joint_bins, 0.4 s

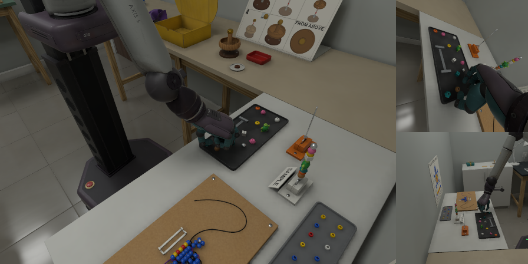R joints 17 63 9 90 -102 -23 51, 599 3 26, 0 0 -100, 74 67 0, 13, tips 17 27 106, 17 67 108, 6 44 75, -10 40 66, -22 39 60. Torso joints 767. Camera 842 -355 477, -48 55 -68, 78 63 -4

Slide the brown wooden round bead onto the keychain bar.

130 135 130 125 132 130 121 34 128 128 128 128 128 128 128 128 128 128 128 128 128 128 128 128
